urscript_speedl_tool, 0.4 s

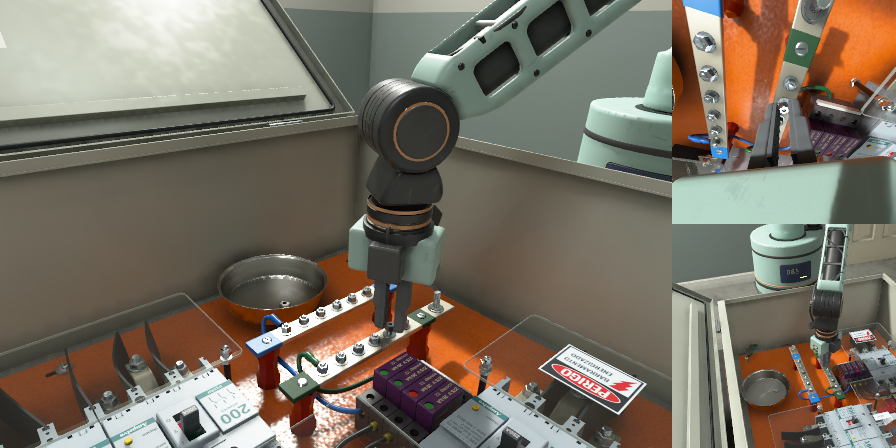R 66 309 422, 0 100 0, 92 0 -39, 10. Camera 1005, 1 39 92, 100 -2 0

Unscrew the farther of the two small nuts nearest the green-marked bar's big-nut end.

speedl(in_tool([0.000, 0.000, 0.001, 0.01, 0.01, -1.91]), a=5)
rq_move(234)
